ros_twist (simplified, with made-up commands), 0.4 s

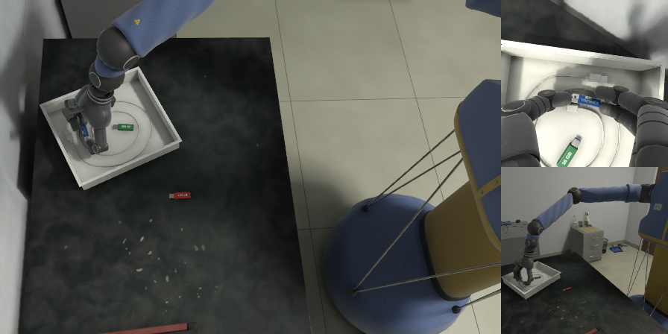R 1061 -268 720, 34 8 -94, 44 -89 9, 39, tips 0 -31 159, 15 24 158, -15 35 162. Camera 836 400 1960, -15 -40 -90, -99 10 12

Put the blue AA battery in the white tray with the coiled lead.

twist: {linear: {x: -0.001, y: 0.001, z: 0.013}, angular: {x: 0.00, y: 0.00, z: 0.00}}
gripper: {position: 0.052}
thumb: {thumb_x: 0.000, thumb_y: -0.016, thumb_z: 0.010}
index: {index_x: 0.000, index_y: 0.027, index_z: 0.013}
middle: {middle_x: 0.000, middle_y: 0.018, middle_z: 0.025}
